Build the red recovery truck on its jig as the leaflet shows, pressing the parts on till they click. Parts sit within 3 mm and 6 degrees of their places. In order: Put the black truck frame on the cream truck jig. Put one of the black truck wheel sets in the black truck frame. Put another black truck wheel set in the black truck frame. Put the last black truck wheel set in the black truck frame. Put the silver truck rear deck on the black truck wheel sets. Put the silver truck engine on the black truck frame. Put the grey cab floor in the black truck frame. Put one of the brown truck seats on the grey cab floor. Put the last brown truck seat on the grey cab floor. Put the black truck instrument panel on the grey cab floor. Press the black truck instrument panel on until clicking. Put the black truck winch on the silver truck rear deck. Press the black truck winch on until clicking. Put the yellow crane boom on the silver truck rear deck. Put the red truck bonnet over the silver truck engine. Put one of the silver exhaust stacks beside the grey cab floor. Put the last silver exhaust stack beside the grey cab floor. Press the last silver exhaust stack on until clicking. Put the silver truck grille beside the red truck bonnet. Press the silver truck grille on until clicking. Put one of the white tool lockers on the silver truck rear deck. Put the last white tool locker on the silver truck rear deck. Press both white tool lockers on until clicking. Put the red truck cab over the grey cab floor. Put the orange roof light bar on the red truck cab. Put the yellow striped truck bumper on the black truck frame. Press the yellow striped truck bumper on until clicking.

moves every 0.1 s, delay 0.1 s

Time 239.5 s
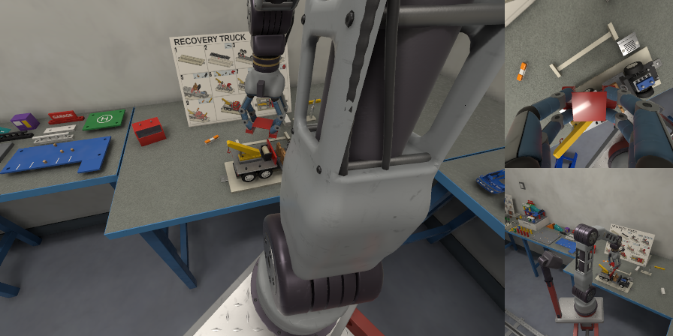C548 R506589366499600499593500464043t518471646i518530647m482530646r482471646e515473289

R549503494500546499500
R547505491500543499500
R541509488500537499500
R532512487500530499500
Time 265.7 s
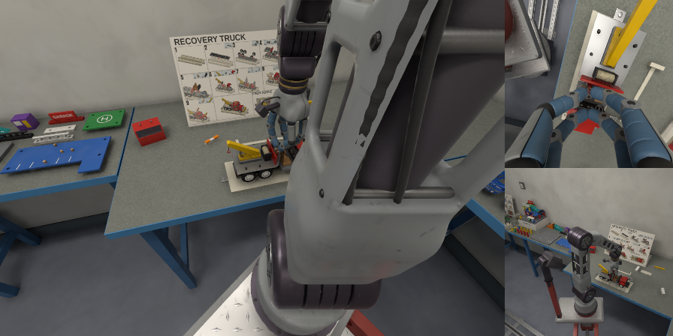C548 R517594351500600501443500582002t518491646i518510646m482504646r482493646e517472277

R500502500
hold
hold
hold
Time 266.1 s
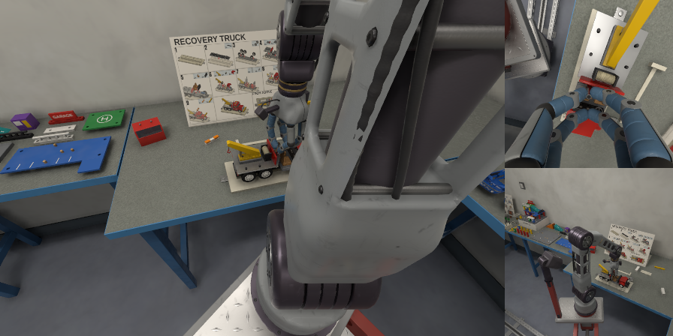C548 R517596351500600501443500582002t518491646i518510646m482504646r482493646e517472278

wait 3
R500502500
R500504500
R500505500
R500506500t500509496i500488494m500489494r500511495
R500507499t500510496i500485494m500486493r500514494
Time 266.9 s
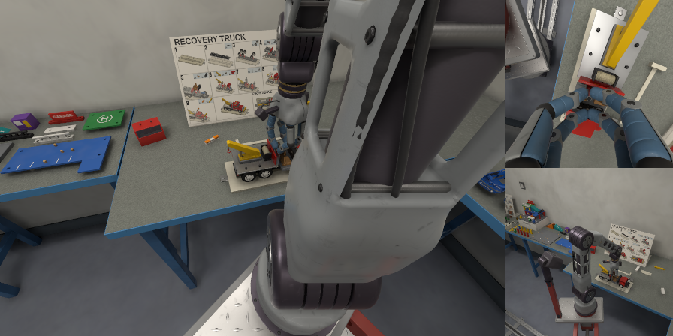C548 R517597351500600501443499582000t518495645i518506645m482504646r482493646e517472279

R500505499t500504498i500493497m500489495r500511495
Rt500503499i500495498m500491496r500509496
Ri500494498
Rt500506497i500492496m500488494r500512495
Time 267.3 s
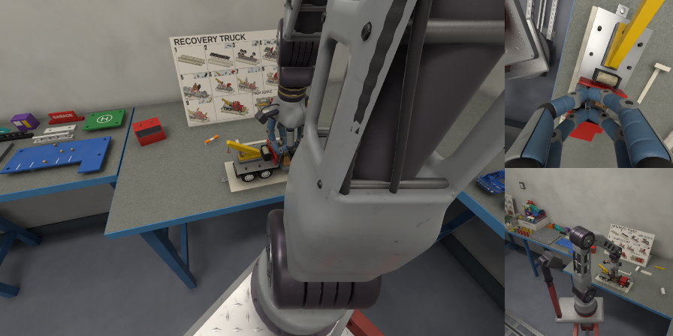C548 R517598351500600501443499582000t518494646i518505645m482504646r482493646e517472280

Rt500509496i500489495m500486493r500514494
Rt500510495i500487493m500484491r500516492
Rt500508496i500489495m500486493r500514494
Rt500510495i500487493m500484491r500516492
Rt500508496i500489495m500486493r500514493
Rt500501498i500498498m500496497r500505497
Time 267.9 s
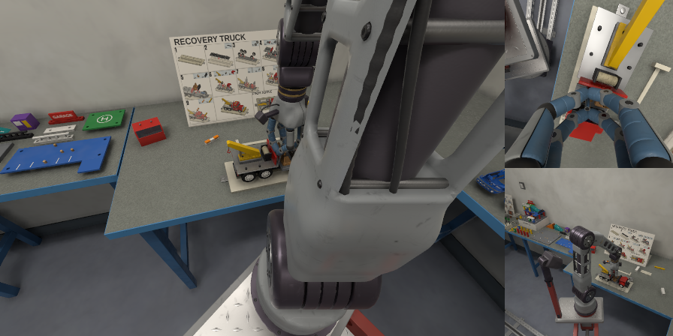C548 R517598351500600501443499582000t518494645i518505645m482504646r482493646e517472280

Rt500493501i500507501m500508500r500495500
Rt500491501i500511502m500511501r500491501
Rm500510501
Ri500512503
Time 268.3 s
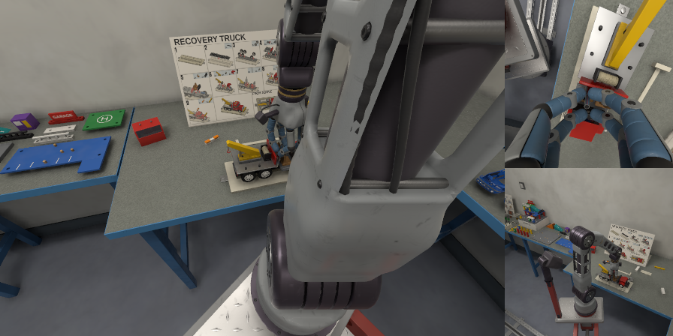C548 R517598351500600500443500582004t518487646i518507644m482511646r482488646e517472281

Ri500512503
R499500501i500513503
R499500501501500500500i500514504
Ri500515504
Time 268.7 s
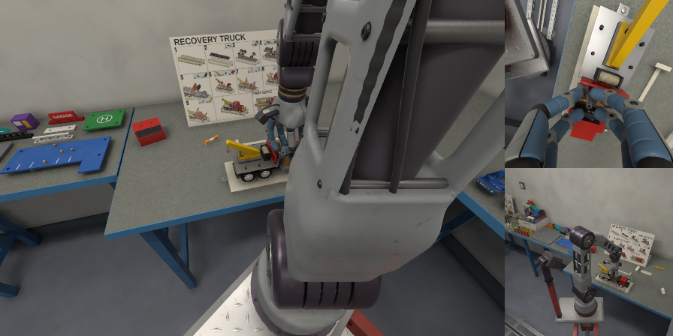C548 R517598351500600500443500582009t518485646i518510644m482516647r482484647e517472280

Ri500515505
Ri500516505
R498497501i500517505
R498491501i500518505
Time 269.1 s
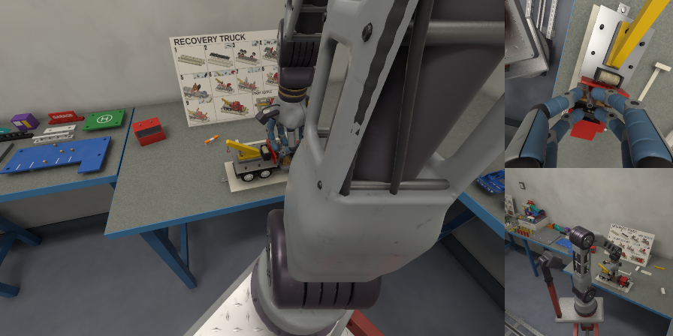C548 R518598351500600501443499582011t518485646i518511645m482516647r482484647e517472280

R498485500
R498481500i500515503
R499485500i500501500
R500492500i500491498
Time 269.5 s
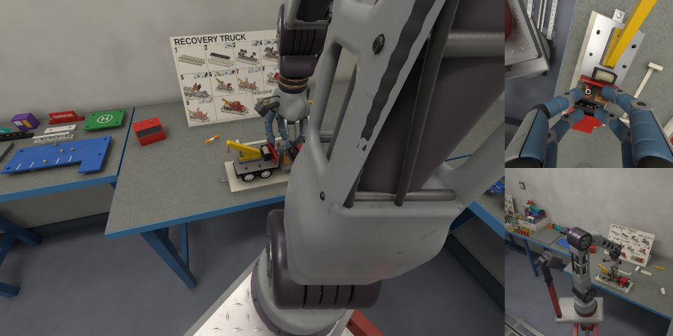C548 R517592351500600501443499582027t518485646i518528649m482516647r482484647e517472276

R500498500i500488497
hold
hold
hold
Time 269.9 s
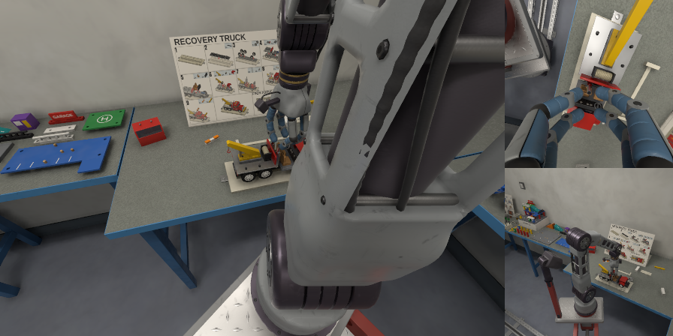C548 R517591351500600501443499582016t518485646i518517647m482516647r482484647e517472274

R500499500t500502500i500497500m500497500r500503500
R500498500t500504500i500495500m500495500r500505500
R501497500t500504500i500495500
R501497500t500504500i500495500m500495500r500505500
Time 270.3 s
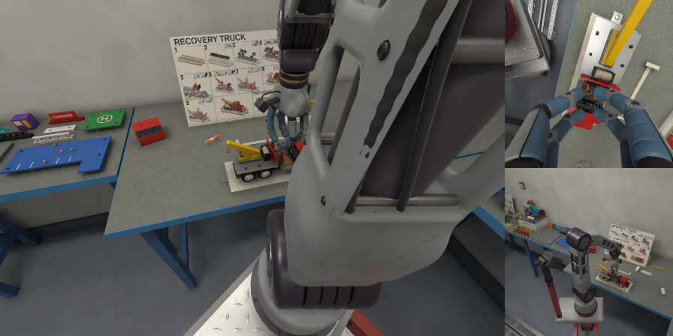C548 R517591351500600501443499582010t518487646i518514647m482513647r482487647e517472274

Rt500504500i500495500m500495500r500505500
R500499501t500504500i500495500m500495500r500505500
Rt500504500i500495500m500495500r500505500
Rt500504500i500495500m500496500r500504500
